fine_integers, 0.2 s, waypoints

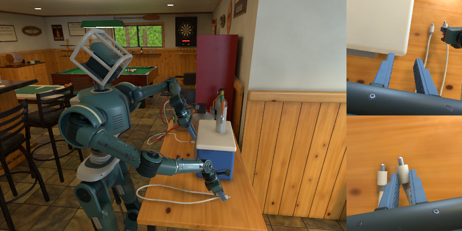R 636 -26 849, 47 13 -87, 25 -97 0, 17. L 462 153 1090, 47 0 -88, -1 -100 0, 33. Base. Camera 577 -902 1605, -20 91 -36, 98 21 -1
63599,-2612,84924,-29531,-3797,-7694,1735,46174,15270,108984,-30462,205,-7613,3347,0,0,0

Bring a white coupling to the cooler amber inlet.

63801,-3884,89750,-28787,-6247,-7222,10,49455,11128,106718,-30722,-152,-6316,3347,-2,-3,-1
